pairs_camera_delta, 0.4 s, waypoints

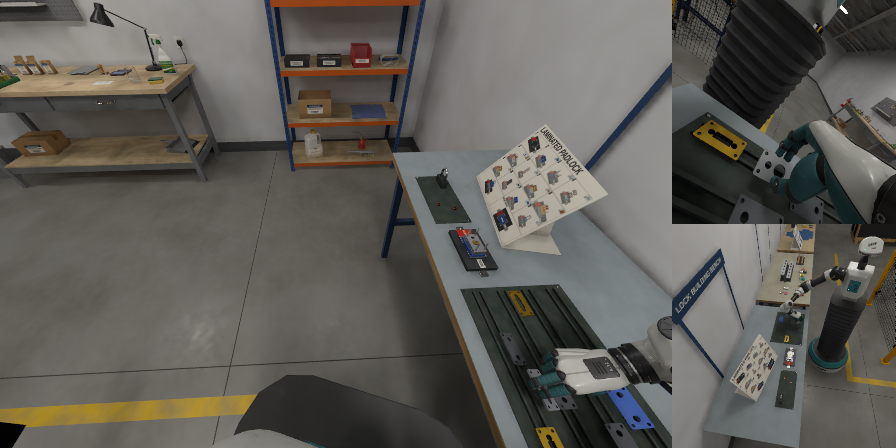R 450 356 535, -25 68 70, -97 -14 -21, 27, tips 14 24 125, 24 65 126, 6 66 125, -10 42 56, -22 41 51. Base. Camera 691, 0 -69 -73

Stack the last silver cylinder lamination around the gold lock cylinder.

position x=+0 y=-13 z=-15 rotation rx=+0.0 ry=-0.1 rz=+0.2 grip=-15 thumb thumb_x=+2 thumb_y=+19 thumb_z=-5 index index_x=-1 index_y=-10 index_z=-3 middle middle_x=+0 middle_y=-7 middle_z=-2 ring ring_x=+0 ring_y=+0 ring_z=+0 little little_x=+0 little_y=+0 little_z=+0 | base forward=+0 left=+0 turn_left=+0.0
